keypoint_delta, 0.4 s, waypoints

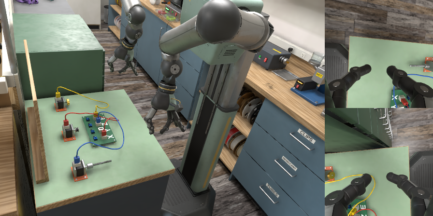R -138 597 1150, -30 94 14, 88 22 43, 25, tips 0 -22 145, 23 103 129, 0 21 147, -23 101 131. L 73 596 723, -7 95 -32, -87 -21 -44, 26, tips 0 23 145, 23 -101 131, 0 -21 146, -23 -102 129. Base. Camera 755, 9 56 82, 99 -15 0

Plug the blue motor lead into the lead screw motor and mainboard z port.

done
